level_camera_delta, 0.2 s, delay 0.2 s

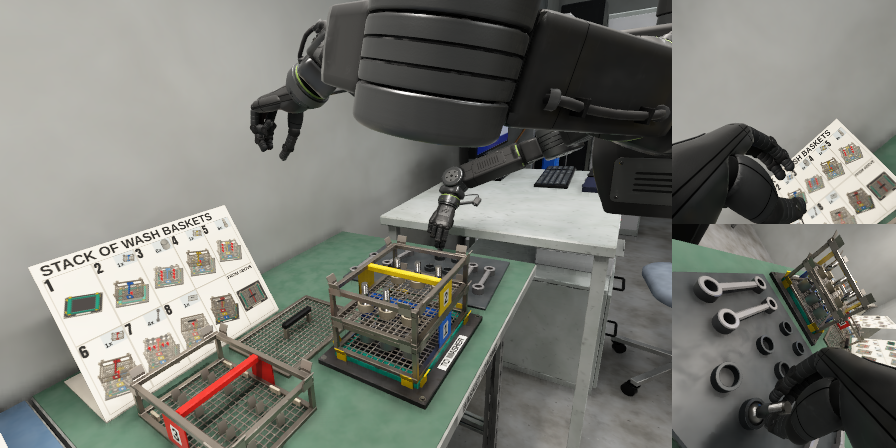R 285 445 1087, -19 98 10, -45 0 -90, 10, tips 13 27 105, 20 49 106, 5 51 106, -8 33 56, -18 33 49. L -106 71 637, -30 93 22, 75 37 -55, 26, tips 12 -20 105, 20 -59 105, 5 -58 105, -9 -34 56, -18 -33 50. Base. Camera 502, -2 31 95, 100 8 0

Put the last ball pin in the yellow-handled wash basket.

R500500500500500500490t500507498i499493498m500495498r500500499l500500500 L500500500t500500500i500499500m500500500r500500500l500500500 B500500500
